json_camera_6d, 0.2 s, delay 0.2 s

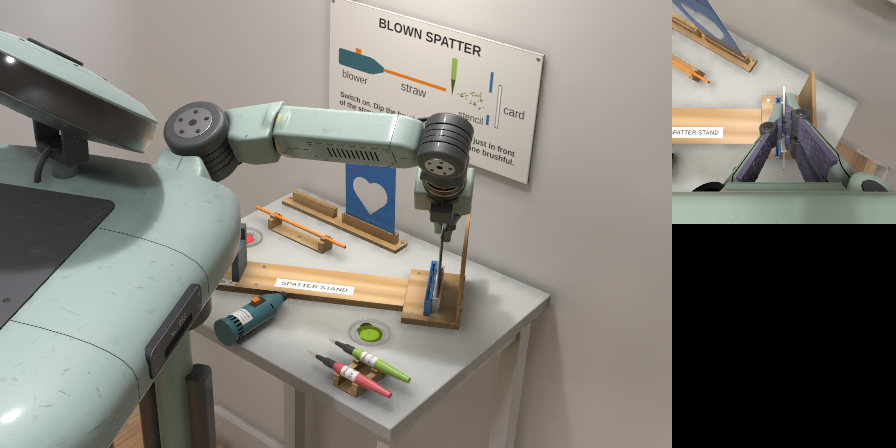R 169 2 1629, 8 44 89, 99 10 -14, 0. Base. Camera 956, 2 -86 -50
{"arm": {"position": [0.169, 0.002, 1.629], "rotation": [0.150, -0.892, 0.427, 0.985, 0.099, -0.141], "gripper": 0.000}, "base": [0.000, 0.000, 0.000]}

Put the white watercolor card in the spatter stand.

{"arm": {"position": [0.169, 0.015, 1.637], "rotation": [0.150, -0.892, 0.427, 0.985, 0.098, -0.141], "gripper": 0.000}, "base": [0.000, 0.000, 0.000]}
